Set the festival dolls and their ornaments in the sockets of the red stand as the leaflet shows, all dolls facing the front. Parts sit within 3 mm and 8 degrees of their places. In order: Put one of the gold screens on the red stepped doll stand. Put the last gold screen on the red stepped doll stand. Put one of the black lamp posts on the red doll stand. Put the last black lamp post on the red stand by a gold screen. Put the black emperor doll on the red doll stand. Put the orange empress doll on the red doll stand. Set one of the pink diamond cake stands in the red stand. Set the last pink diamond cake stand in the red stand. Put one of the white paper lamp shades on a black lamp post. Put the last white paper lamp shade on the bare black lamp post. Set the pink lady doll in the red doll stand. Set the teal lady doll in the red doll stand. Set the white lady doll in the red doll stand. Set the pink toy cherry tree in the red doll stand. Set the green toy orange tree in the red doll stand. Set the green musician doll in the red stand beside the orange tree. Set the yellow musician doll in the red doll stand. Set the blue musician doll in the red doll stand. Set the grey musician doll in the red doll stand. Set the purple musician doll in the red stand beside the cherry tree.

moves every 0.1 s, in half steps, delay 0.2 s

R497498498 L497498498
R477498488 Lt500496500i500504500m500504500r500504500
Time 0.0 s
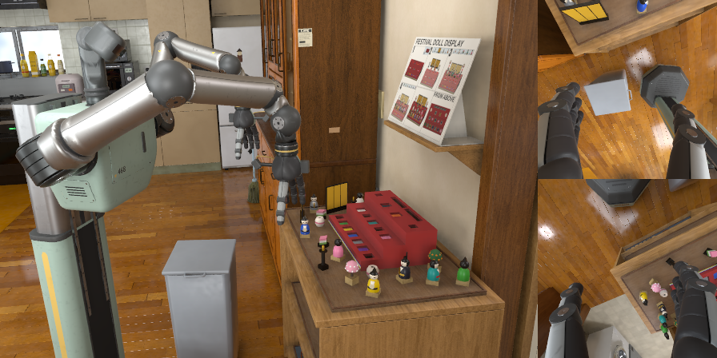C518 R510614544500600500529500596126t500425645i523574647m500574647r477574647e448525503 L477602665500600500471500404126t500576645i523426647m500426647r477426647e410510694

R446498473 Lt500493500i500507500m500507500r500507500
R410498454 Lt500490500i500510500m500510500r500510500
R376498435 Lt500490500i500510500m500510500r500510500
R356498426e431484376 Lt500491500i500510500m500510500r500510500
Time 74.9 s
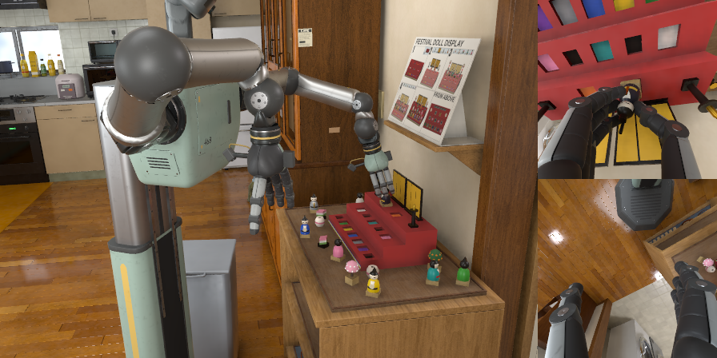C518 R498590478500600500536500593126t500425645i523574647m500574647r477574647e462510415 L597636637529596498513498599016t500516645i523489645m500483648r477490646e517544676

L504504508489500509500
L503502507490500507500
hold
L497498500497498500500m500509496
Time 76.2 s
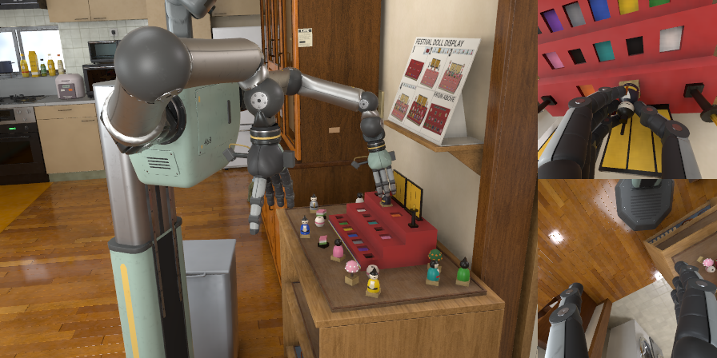C518 R498590478500600500536500593126t500425645i523574647m500574647r477574647e462510415 L599637639522597487512510599018t500518645i523489645m500482648r477490646e518545675

L497494500t500503500i500496500m500497500r500496500
L497482500t500507499i500492500m500494499r500491500
L494468501t500506500i500492501m500496499r500491501
L486452499i500493501m500498499r500493501
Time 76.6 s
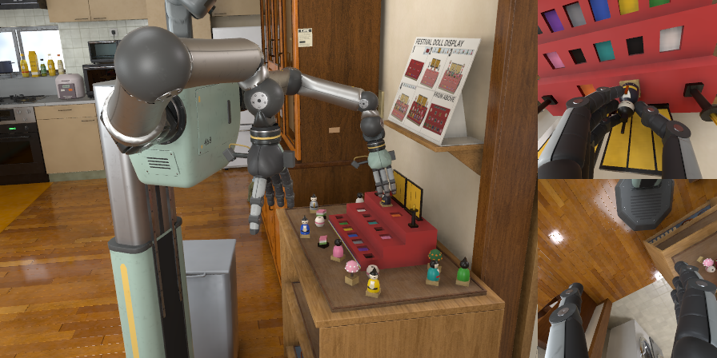C518 R498590478500600500536500593126t500425645i523574647m500574647r477574647e462510415 L599636639522597487512510599022t500520645i523486645m500480648r477486646e518545675

L476440502500502500500t500501500
L453436513500506500500r500498500
L436440528500514497500t500502500i500498500m500499500r500497500e433508528
Re500504500 L437460553497526493500t500504500i500496500m500497500r500496500e418520532
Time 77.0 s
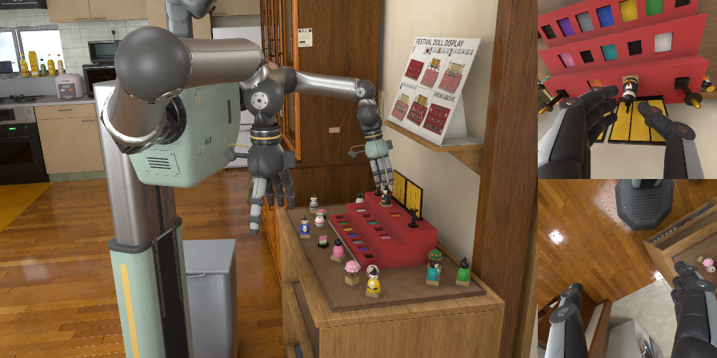C518 R498590478500600500536500593126t500425645i523574647m500574647r477574647e462510415 L595626640522597487513510599029t500524645i523478646m500477647r477478647e514544677

L451486578495536489500
L473512592497542488500
L492532596498542486500r500499500
L510544596499542484500
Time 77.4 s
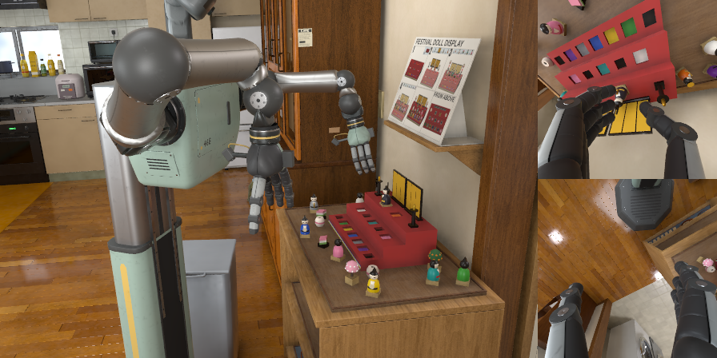C518 R498590478500600500536500593126t500425645i523574647m500574647r477574647e462510415 L583619654524595480535511593035t500527645i523475646m500474647r477475647e497547684

L520552591499540484500
L533556583499538484500
L544558579500536483500
L556554570502530484500
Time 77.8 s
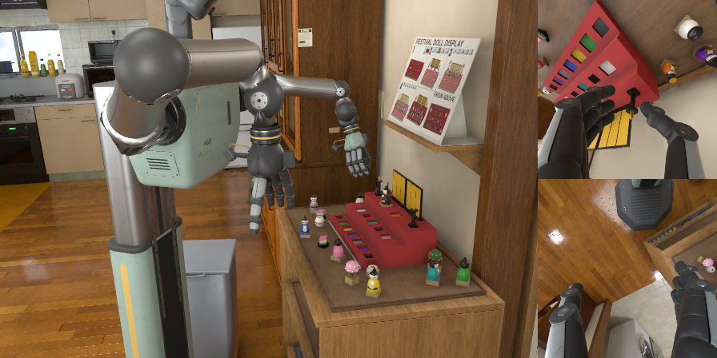C518 R498590478500600500536500593126t500425645i523574647m500574647r477574647e462511415 L587630674527592470563507578036t500528645i523474646m500474647r477474647e494546685

L563548556502522487500
L564536534501514491500e602510448
L555526515502508494500e581518450
L538512505e549518466
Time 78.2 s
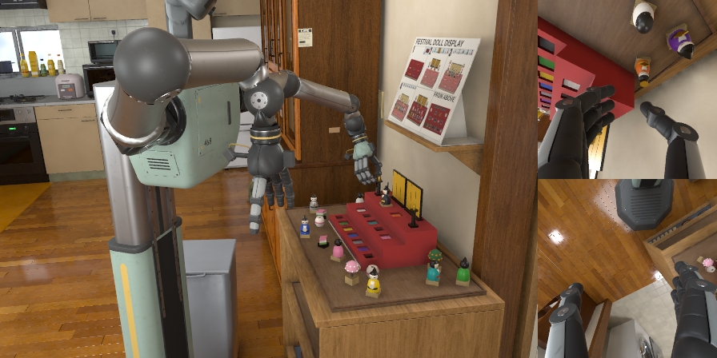C518 R499590478500600500536500593126t500425645i523574647m500574647r477574647e462511415 L600642688529589464578501563036t500528645i523474646m500474647r477474647e514547677

L514514501
L506504499
hold
hold
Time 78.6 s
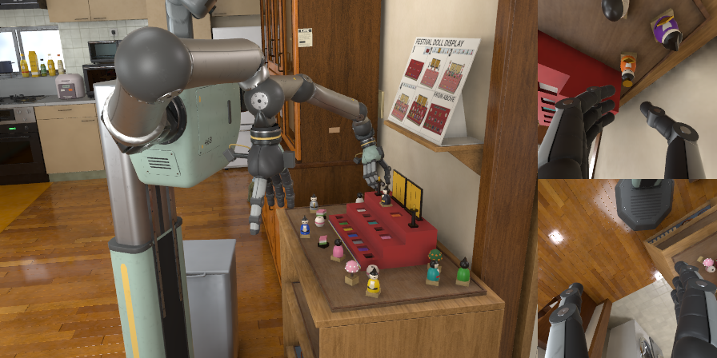C518 R498590478500600500536500593126t500425645i523574647m500574647r477574647e462510415 L608646689529588463579499561036t500528645i523474646m500474647r477474647e526550669

hold
hold
L497508498
L498522499
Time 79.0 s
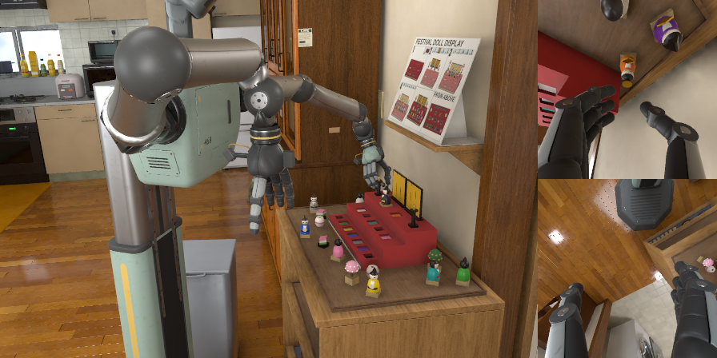C518 R498590478500600500536500593126t500425645i523574647m500574647r477574647e462510415 L608646689530588464579499561036t500528645i523474646m500474647r477474647e526551669

L498536499
L500544497
L498548499502500501500
L497546498t500498500i500501500m500502500r500502500
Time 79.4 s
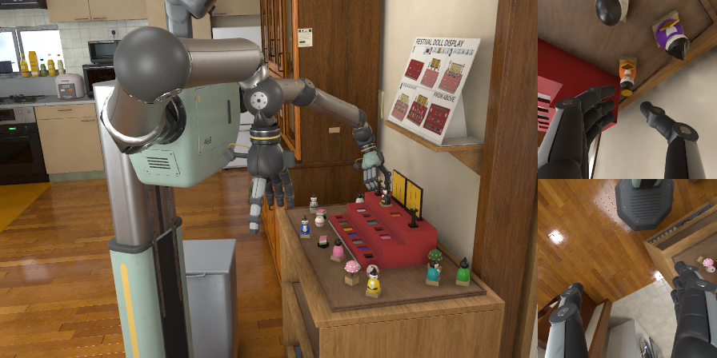C518 R498590478500600500536500593126t500425645i523574647m500574647r477574647e462510415 L608653689530588464579499561036t500528645i523474646m500474647r477474647e528554668

L497536498t500495500i500504500m500505500r500505500
L497524498
L496512499t500495500i500504500m500505500r500505500
L496504499t500495500i500504500m500505500r500505500
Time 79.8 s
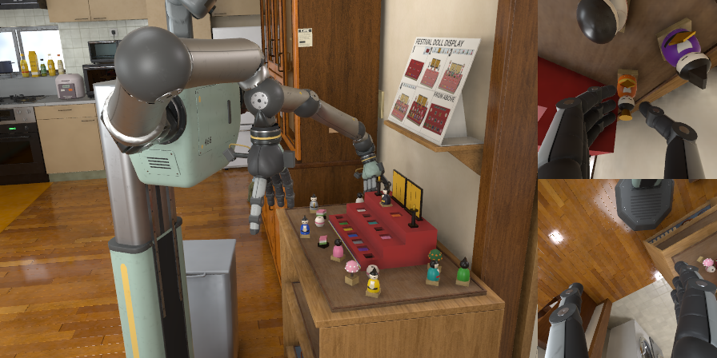C518 R498590478500600500536500593126t500425645i523574647m500574647r477574647e462510415 L608663689529589464579499561031t500525645i523476646m500477647r477477647e530563663

Lt500495500i500504500m500505500r500505500
Lt500495500i500504500m500505500r500505500
Lt500495500i500504500m500505500r500505500
Lt500501500i500504500m500501500r500505500
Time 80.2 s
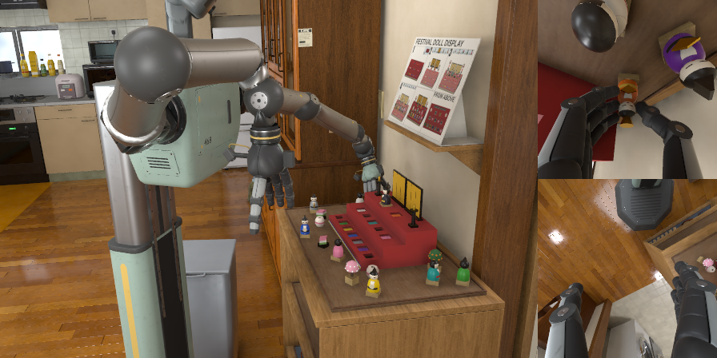C518 R498590478500600500536500593126t500425645i523574647m500574647r477574647e462510415 L608664689529589464579499561020t500520645i523481646m500482647r477483647e531565662

Lt500501500i500504500m500500499r500505500
Li500505500r500504500
Lt500495499i500499500m500503500r500500499
Lt500492497i500501499m500505499r500501499
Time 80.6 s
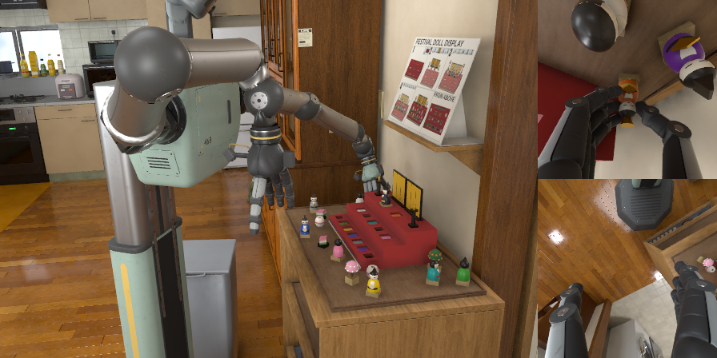C518 R498590478500600500536500593126t500425645i523574647m500574647r477574647e462510415 L608664689529589464579499561020t500520645i523485647m500483647r477488647e531565662

Lt500492497
Li500502499m500506498
hold
Lt500495499m500507498r500501500
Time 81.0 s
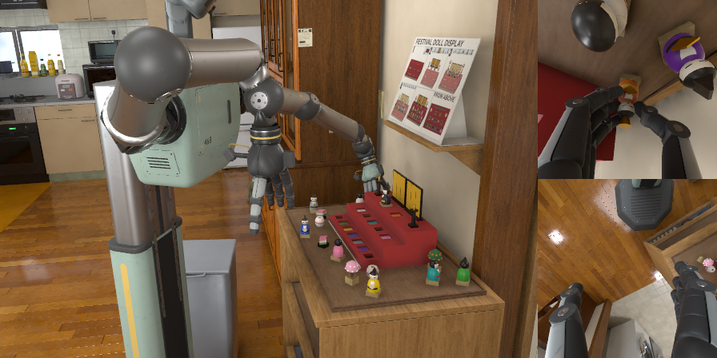C518 R498590478500600500536500593126t500425645i523574647m500574647r477574647e462510415 L608664689529589464579499561017t500517644i523485646m500483647r477489646e531565662

L497494498
L494480501
L489462509
L474440528
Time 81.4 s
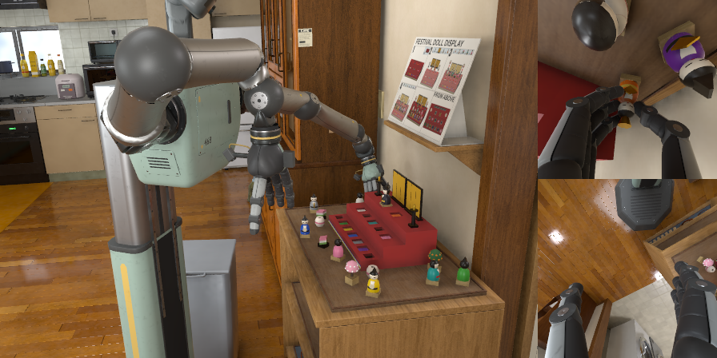C518 R498590478500600500536500593126t500425645i523574647m500574647r477574647e462510415 L608664689529589464579499561016t500517645i523486646m500483647r477490646e531565663

L458424541
L436420538498496499500
L419424520497492500500
L417430489499486502500
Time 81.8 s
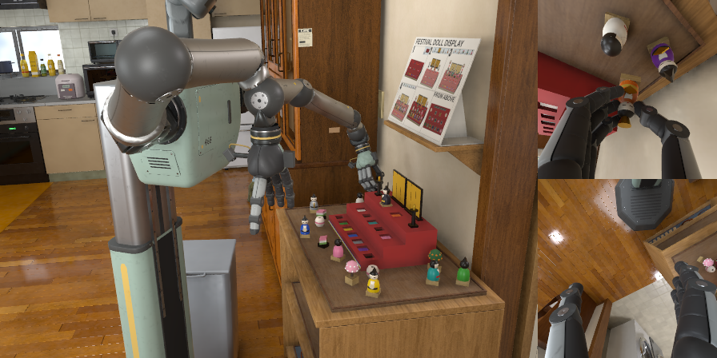C518 R498590478500600500536500593126t500425645i523574647m500574647r477574647e462510415 L602650696530589464579498562016t500517645i523486646m500483647r477490646e525554669

L425434461498478503500
L437440440496472502500e366498539
L456450424497466500500i500501500m500508498e385506526
L468458411496462499500e405514512
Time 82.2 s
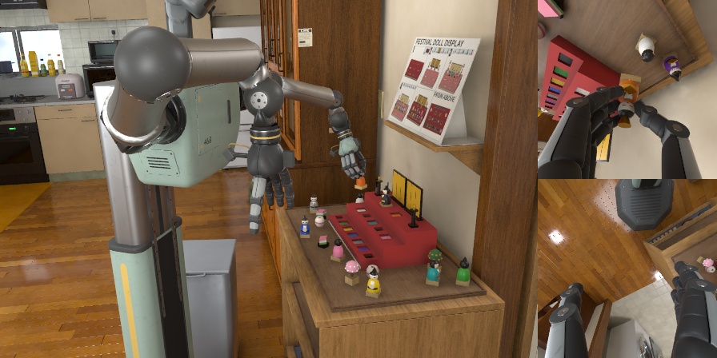C518 R498590478500600500536500593126t500425645i523574647m500574647r477574647e462510415 L585636692534588468569500572016t500517645i523486646m500483647r477490646e499547683

L479464396493458500500e426522503
L489472386491456499500e444520499
L497480382491456496500e467522498
L503484384489458495500e494516498
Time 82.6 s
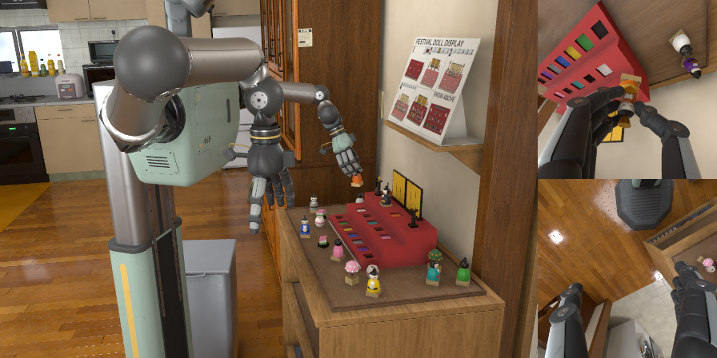C518 R498590478500600500536500593126t500425645i523574647m500574647r477574647e462510415 L579628672543587477544502590016t500517645i523487646m500483647r477490646e476549687

L511488382487458493500e518512498
L520494384487460493500e544506500
L529500385486460492500e575494495
L535506390486460492500e597488491
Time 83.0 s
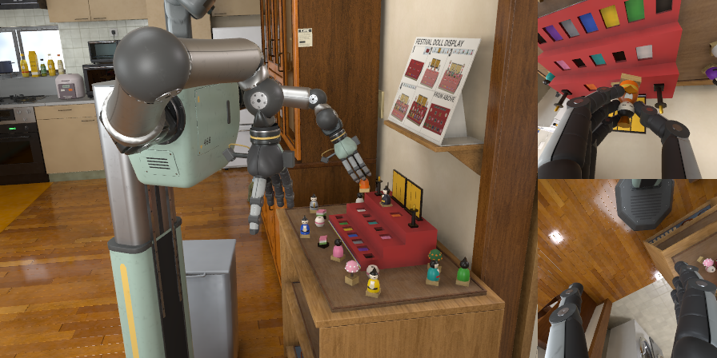C518 R498590478500600500536500593126t500425645i523574647m500574647r477574647e462510415 L580625647552584486513508599016t500517645i523487646m500483648r477490646e474553686

L544512401486464492500m500509497
L553516417489470492500
L554518445492480494500
L547518470495488496500
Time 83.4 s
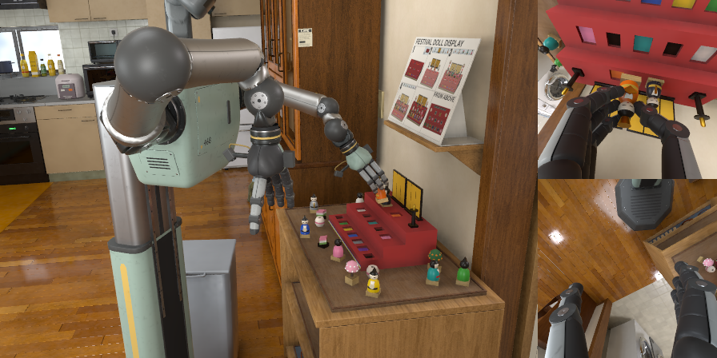C518 R498590478500600500536500593126t500425645i523574647m500574647r477574647e462510415 L589627626560580493489517598016t500517645i523487646m500483647r477490646e494550684

L528518488
L511512498
L502504501498500499500
hold
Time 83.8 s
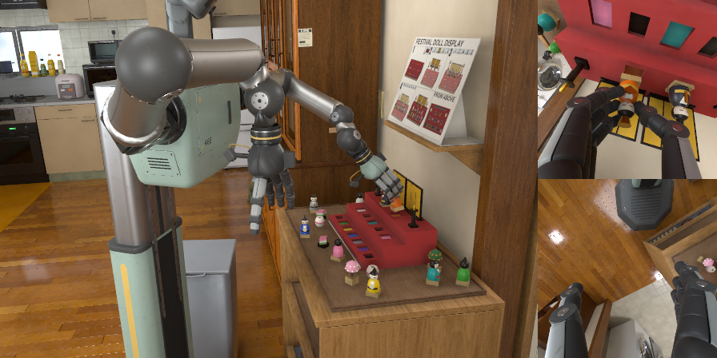C518 R499590478500600500536500593126t500425645i523574647m500574647r477574647e462510415 L599632618562578496479521595016t500517645i523487646m500483647r477490646e512546678

hold
hold
hold
hold
hold
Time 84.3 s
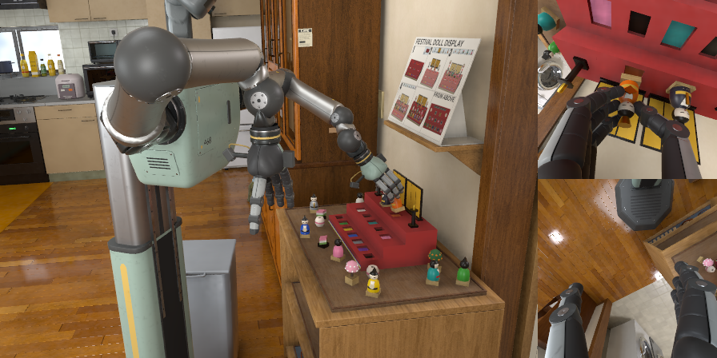C518 R498590478500600500536500593126t500425645i523574647m500574647r477574647e462510415 L600632618562578496479522595016t500517645i523487646m500483647r477490646e512546678

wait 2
L496500499499500502500
L494504501496502502500
L494506501496502502500
L494508501
L497508500
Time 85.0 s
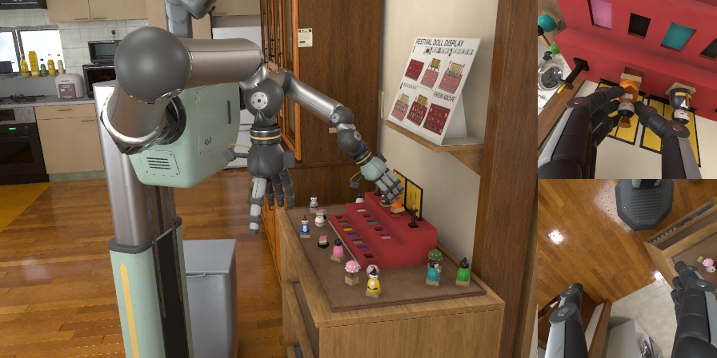C518 R498590478500600500536500593126t500425645i523574647m500574647r477574647e462510415 L599633618562578494479523595016t500517645i523487646m500483647r477490646e511546679

L496506502
L493502503
L490498503
L490498503
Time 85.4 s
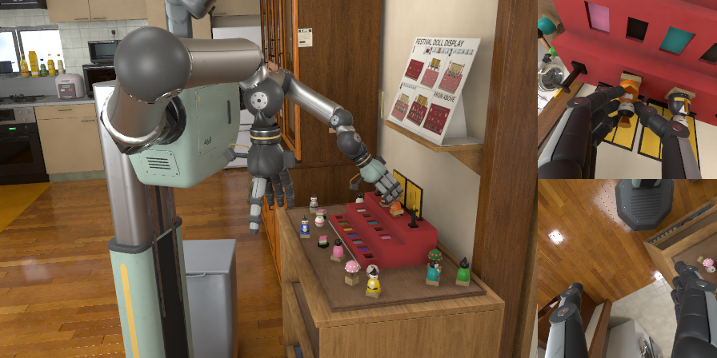C518 R498590478500600500536500593126t500425645i523574647m500574647r477574647e462510415 L599635619561579493479524595016t500517645i523487646m500483647r477490646e511546679

L496500499504500505500
L504502495508500513500
L509502491511500515500
L509502491511500513500
